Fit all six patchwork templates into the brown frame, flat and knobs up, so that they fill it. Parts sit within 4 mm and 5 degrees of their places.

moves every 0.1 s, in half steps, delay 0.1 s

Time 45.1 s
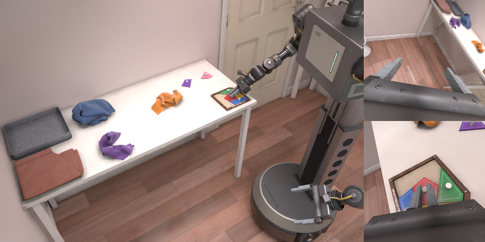C544 R568811627427566484479500598012e672742665 L596761399425561524511477597110e708697391

hold
hold
hold
hold
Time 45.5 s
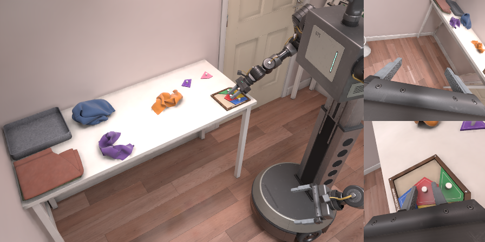C544 R568811627427566484478500598036e672742665 L596761399425561524511477597110e708697391

hold
R499480502
R492460506500504500500
R465452521500514500500
R437458540500524500500
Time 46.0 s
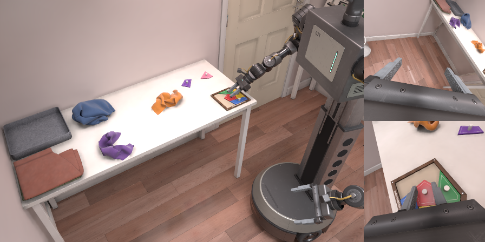C544 R567806628426566485480500598036e672741667 L596761399425561524511477597110e708697391

R416470553500530500500
R411480558501532498500
R409488557501534498500
R410490560500534500500e432534475
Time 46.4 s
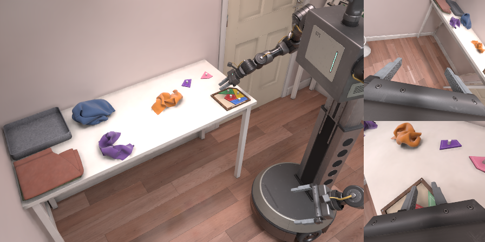C544 R550801638425567501501500600036e662744667 L596761399425561524511477597110e708697391

R410492560500534500500e428534467
R411494558500534500500
R411498558500534500500
R410502560501536498500
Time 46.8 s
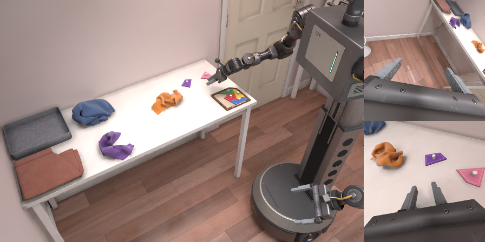C544 R531800650428567518525500597036e647750661 L596761399425561524511477597110e708697391

R413502559501536498500
R415504557500534500500
R418508554500530500500e405502461
R426512548500528500500
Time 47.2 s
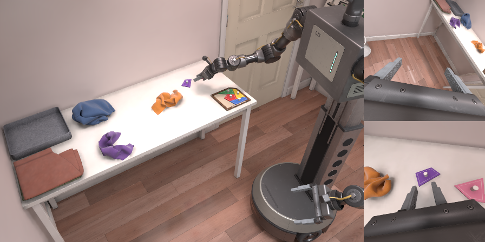C544 R513800663435567535548500588036e628753654 L596761399425561524511477597110e708697391

R444516536500522500500
R462516525502516501500
R482512514
hold
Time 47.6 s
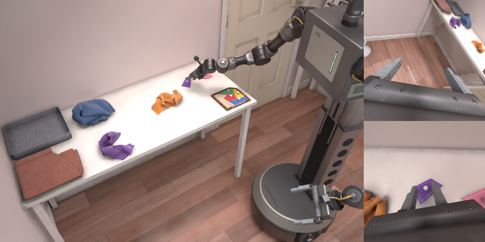C544 R502804669440567544560500580036e612751647 L596761399425561524511477597110e708697391

hold
R500500500500500500500
R500500500
R495512503
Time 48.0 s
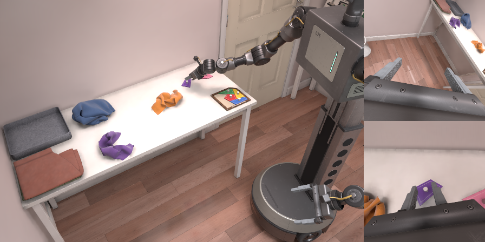C544 R502804670440567545560500580036e611751647 L596761399425561524511477597110e708697391

R490530507
R485540508
R490536507
R495524505
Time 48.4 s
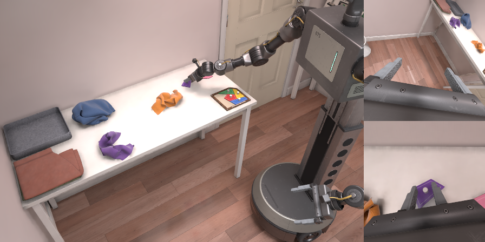C544 R500810671440567545560500580036e608751645 L596761399425561524511477597110e708697391

R499514502
R500506500
hold
hold
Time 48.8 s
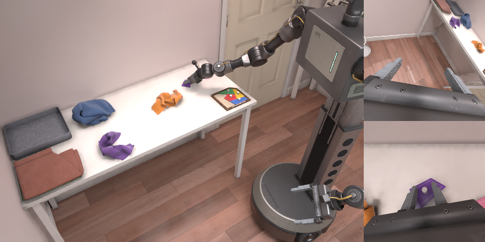C544 R499812671440567545560500580036e605750643 L596761399425561524511477597110e708697391

R500500500500500500464
hold
R500500500
hold
hold
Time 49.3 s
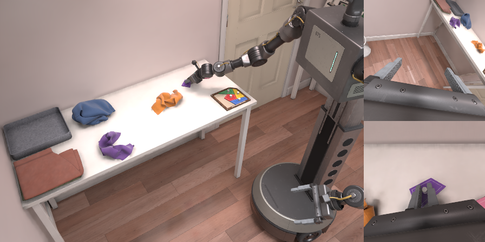C544 R499812671440567545560500580013e605750643 L596761399425561524511477597110e708697391

hold
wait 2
R505482495
R516466486500498500500
R538460467500490500500e559514525
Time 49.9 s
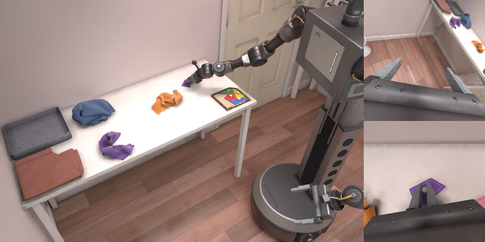C544 R500811671440567544560500580012e606750644 L596761399425561524511477597110e708697391

R558466448500482500500e583518530
R573474433500474500500e595516533
R576480428500470500500e594510535
R577486424500468500500e591504532
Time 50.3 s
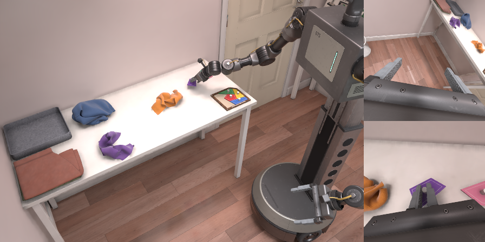C544 R510804661436567538551500586012e621753650 L596761399425561524511477597110e707697391

R576490424500466500500e583498530
R576492424500466500500e579492530
R578494422500464500500e575486529
R578496422500464500500e569482528
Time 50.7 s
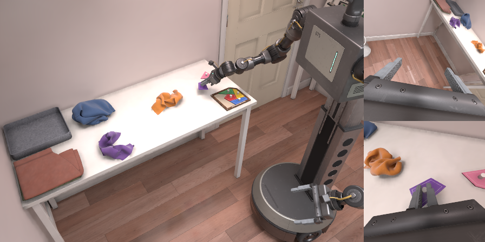C544 R526801646429567522530500595012e639753656 L596761399425561524511477597110e708697391

R580498421498464499500e563480526
R579502420498464499500e558480525
R579504420500462500500e552482521
R578506422500464500500
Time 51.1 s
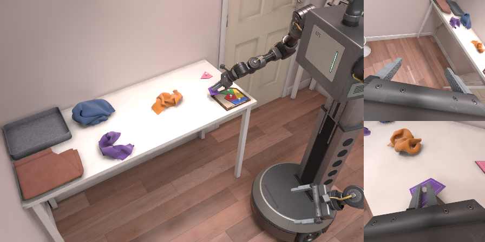C544 R542801630426567504505500600012e652750661 L596761399425561524511477597110e707697391

R574506427500466500500
R561510438498472501500
R544516454498478499500
R526522474500488500500
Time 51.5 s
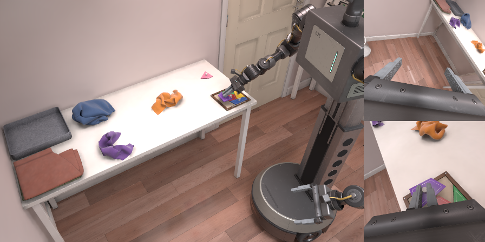C544 R557802616427567487482500598012e661747664 L596761399425561524511477597110e708697391

R509524490
R501522498
R498514501
R500508500
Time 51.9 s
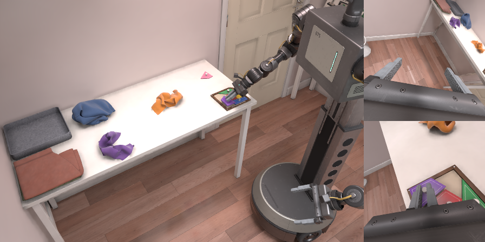C544 R560807612428567483476500597012e662747663 L596761399425561524511477597110e708697391

hold
hold
hold
R499502502498498499500
R501506502
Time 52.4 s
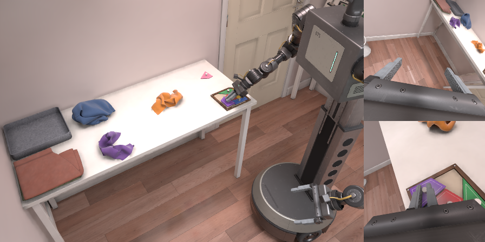C544 R560808612428567483477500597012e662748662 L596761399425561524511477597110e708697391

R501510502
R502512501
R500512500
R500510500
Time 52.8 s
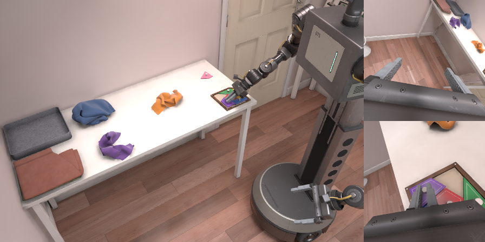C544 R561809613428567482476501597012e662748663 L596761399425561524511477597110e708697391

R502508501
R502506499
hold
hold
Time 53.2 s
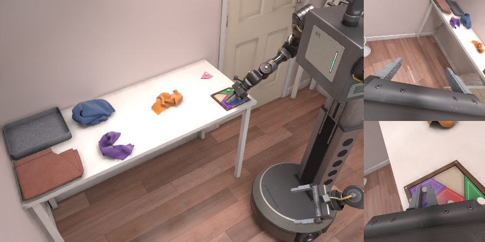C544 R561811613428567482476500597012e662748662 L596761399425561524511477597110e708697391

R500500500500500500524
hold
hold
R500500500
